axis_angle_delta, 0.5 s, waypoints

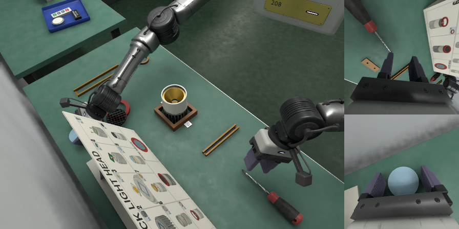R 816 -442 842, 71 -41 -57, -50 -87 0, 85. L 634 129 940, 38 -18 -91, 52 -77 38, 38. Base. Camera 941 120 1537, -43 -37 -82, -57 82 -7

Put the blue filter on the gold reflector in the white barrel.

right position: 0.0 0.0 -0.1; rotation: 0.80 0.60 -0.05 0.3; gripper: 7.6
left position: 0.0 0.0 0.0
base: 0.0 0.0 0.0
